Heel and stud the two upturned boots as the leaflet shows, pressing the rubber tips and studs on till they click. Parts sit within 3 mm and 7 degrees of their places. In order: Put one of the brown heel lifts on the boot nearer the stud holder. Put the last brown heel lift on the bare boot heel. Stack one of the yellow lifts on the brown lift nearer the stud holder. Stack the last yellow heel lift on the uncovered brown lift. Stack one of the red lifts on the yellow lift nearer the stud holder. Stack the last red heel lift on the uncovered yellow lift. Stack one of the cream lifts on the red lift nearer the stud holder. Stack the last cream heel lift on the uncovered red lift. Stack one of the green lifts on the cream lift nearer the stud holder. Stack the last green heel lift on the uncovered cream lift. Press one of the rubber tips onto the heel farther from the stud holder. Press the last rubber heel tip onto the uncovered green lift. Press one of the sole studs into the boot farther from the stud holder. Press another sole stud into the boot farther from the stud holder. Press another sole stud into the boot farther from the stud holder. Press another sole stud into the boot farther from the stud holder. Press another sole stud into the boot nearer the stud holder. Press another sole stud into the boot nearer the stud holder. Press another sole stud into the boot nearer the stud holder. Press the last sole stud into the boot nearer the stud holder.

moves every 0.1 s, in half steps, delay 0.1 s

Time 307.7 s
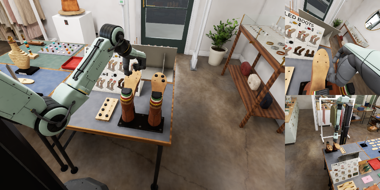C540 R486605417500600501566499576009t522536629i523577631m508552589r487549580e427588328

R396506490500510500500
R399522487500512502500
R403538487498512502500
R415556485498510502500
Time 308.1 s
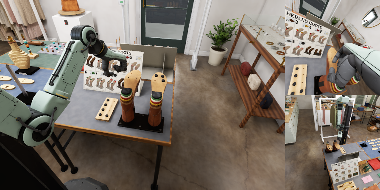C540 R464606415501600501572499569009t522536629i523577631m507552590r487549580e416591321

R427570485500508502500
R440582486500508502500
R450590484500508500500
R462596485500508500500
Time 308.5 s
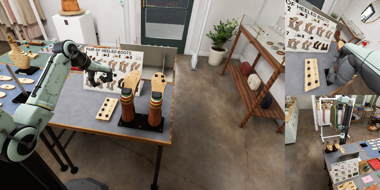C540 R447621411500600500577500564009t522536629i523577631m507552590r487549580e409594310

R476598483500508502500
R496598482500508502500
R514598482500508500500
R528592484500508500500
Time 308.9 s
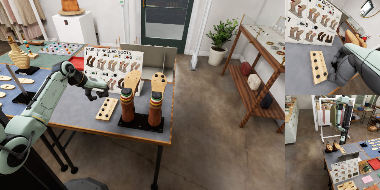C540 R442643408500600500581500559009t522536629i523577631m507552590r487549580e407595302

R535580487502508500500
R525558493
R514536498
R506518499
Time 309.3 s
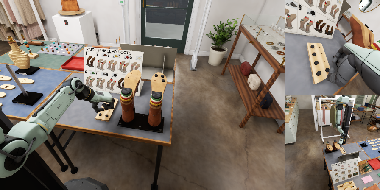C540 R447660405500600500584500555009t522536629i523577631m507552590r487549580e407595301

R502508500
hold
hold
hold
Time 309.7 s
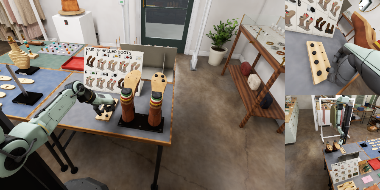C540 R448663405500600500584500555009t522536629i523577631m507552590r487549580e407595301

R500518500500502500500
R500534500
R500538500
R500532500
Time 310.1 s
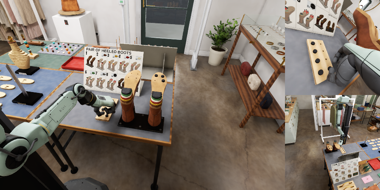C540 R448668405500600500584500554009t522536629i523577631m507552590r487549580e408595302

R502520498
R500510500
hold
R500500500
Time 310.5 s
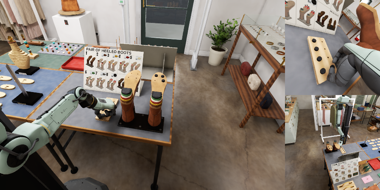C540 R448672405500600500584500554009t522536629i523577631m507552590r487549580e408595303

hold
Rt500503500i500496500
Rt500504500i501495500
Ri501495500
Rt500498500i501495500
R500500500i500495500
